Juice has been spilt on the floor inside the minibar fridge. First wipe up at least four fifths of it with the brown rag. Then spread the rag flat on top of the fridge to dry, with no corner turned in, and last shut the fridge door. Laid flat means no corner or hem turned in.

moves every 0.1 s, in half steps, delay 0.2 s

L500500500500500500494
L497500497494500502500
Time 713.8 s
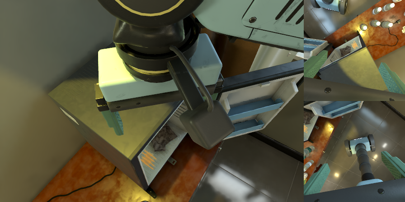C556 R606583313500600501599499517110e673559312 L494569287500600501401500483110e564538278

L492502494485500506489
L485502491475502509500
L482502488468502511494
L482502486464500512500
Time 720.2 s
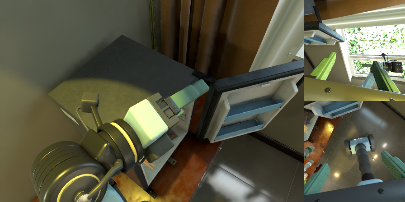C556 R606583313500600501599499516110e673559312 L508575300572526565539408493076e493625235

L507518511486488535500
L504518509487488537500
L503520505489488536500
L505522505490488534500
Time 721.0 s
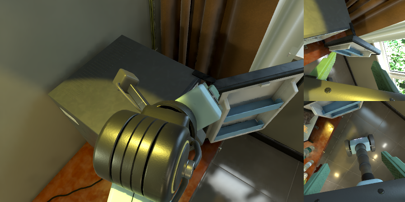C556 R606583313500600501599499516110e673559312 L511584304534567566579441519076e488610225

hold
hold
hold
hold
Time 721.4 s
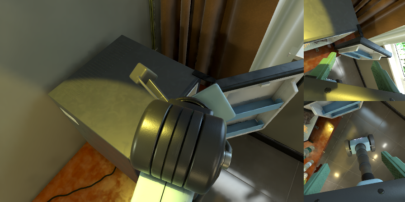C556 R606583313500600501599499516110e673559312 L512586304524572565584451523076e487605223

L501502502
L502508506498498501500
L503514512496496501500e501500502
L504516515496496501500e501502510
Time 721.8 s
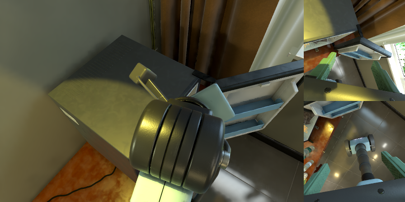C556 R606583313500600501599499516110e673559312 L512587305525572565584451523076e487605223

L507522519494496502500e500504508
L506528521495494503500e500500506
L506532523495494503500e501500510
L509538525493494504500e501502512
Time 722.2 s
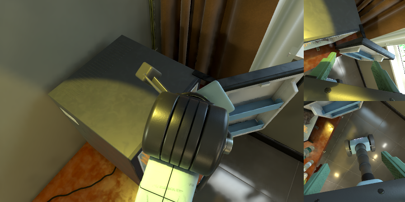C556 R606583313500600501599499516110e673559313 L513591308522575563584453527076e487605224

L512540528493492506500e502498514
L514544529492492508500e500496515
L515550527492492508500e500496515
L513550527492492508500e500498515
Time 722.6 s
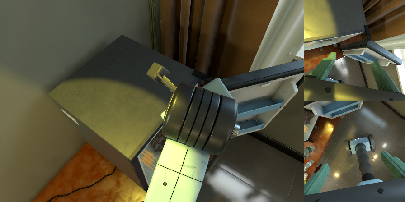C556 R606583313500600501599499516110e673559313 L515599314516578560584457534076e487605227

L515552525494494508500e502496516
L517556525494494510500e502496514
L516558523493494512500e503494518
L518558520495494512500e503492518
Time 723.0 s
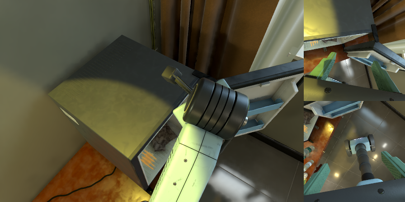C556 R606583313500600501599499517110e673559312 L518610319507583556584465541076e487604230

L517558516495496512500e502492516
L514556513495496514500e502494516
L513556511497496513500e502490514
L514556507497498513500e501490512
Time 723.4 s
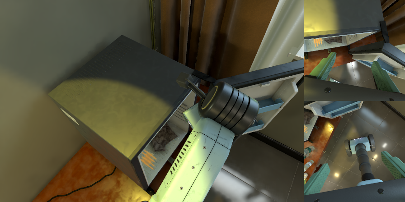C556 R606583313500600501599499516110e673559312 L522623324497585552586475545076e488603234

L511554503497500513500e501488510
L511550501497500513500e501492510
L508548498499500511500e503490512
L507546494499500511500e503490510
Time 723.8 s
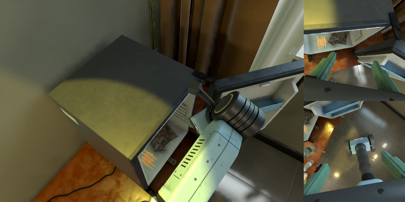C556 R606583313500600501599499516110e673559312 L524635325488586550587485547076e488601237

L504544493499500511500e499490504
L504540493498502509500e502492508
L502536491498502509500e499488504
L501532489500502506500e501490502
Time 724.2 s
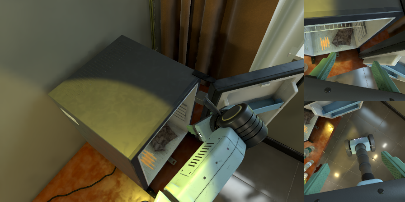C556 R606583313500600501599499516110e673559312 L526645324481585549588492547076e489599239

L501528489500500506500e499490502
L502524491500500506500e499492504
L500520494499502504500e501496504
L498516494499502502500e498496501
